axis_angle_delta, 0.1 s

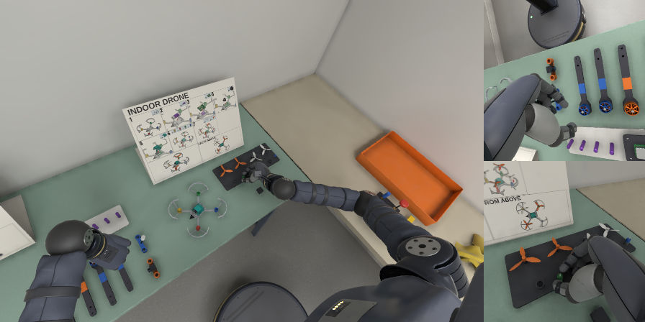R 582 -187 32, 40 36 -84, 70 -72 2, 7, tips 15 31 125, 15 62 125, 7 44 74, -10 40 66, -21 39 59. L 578 329 122, 56 12 -82, 72 42 55, 16, tips 15 -25 124, 15 -69 126, 7 -43 74, -10 -40 66, -21 -39 59. Base. Camera 303 214 845, 35 -44 -83, -61 -78 16

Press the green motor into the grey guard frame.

right position: 0.0 0.0 -0.2; rotation: 0.37 -0.93 -0.08 0.1; gripper: 0.7; thumb: 0.0 0.0 0.0; index: 0.0 0.0 0.0; middle: 0.0 0.0 0.0; ring: 0.0 0.0 0.0; little: -0.1 0.0 0.0
left position: 0.0 0.0 0.0; gripper: 1.5; thumb: 0.0 0.0 0.0; index: 0.0 0.0 0.0; middle: 0.0 0.0 0.0; ring: 0.0 0.0 0.0; little: 0.0 0.0 0.0
base: 0.0 0.0 0.0
